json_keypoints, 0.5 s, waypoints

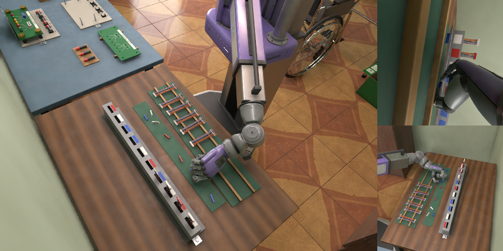R 475 480 808, 55 -58 -60, 74 68 2, 4, tips 18 30 104, 18 65 105, 7 33 77, -8 29 70, -17 31 62. Base. Camera 703 803 1593, -30 -50 -81, -90 43 7
{"arm": {"points": [409.2, 549.2, 880.0, 466.5, 471.5, 807.8, 484.3, 487.8, 808.4], "thumb": [17.9, 30.0, 104.2], "index": [17.9, 65.0, 104.9], "middle": [6.8, 33.3, 76.9], "ring": [-7.9, 29.3, 69.6], "little": [-17.3, 30.6, 62.0]}, "base": [0.0, 0.0, 0.000]}

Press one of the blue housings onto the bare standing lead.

{"arm": {"points": [409.2, 549.3, 880.0, 465.5, 470.6, 807.8, 485.3, 488.7, 808.4], "thumb": [17.9, 27.8, 104.2], "index": [18.1, 66.7, 105.0], "middle": [6.8, 33.5, 78.2], "ring": [-7.9, 29.8, 70.6], "little": [-17.4, 30.6, 62.5]}, "base": [0.0, -0.2, 0.000]}
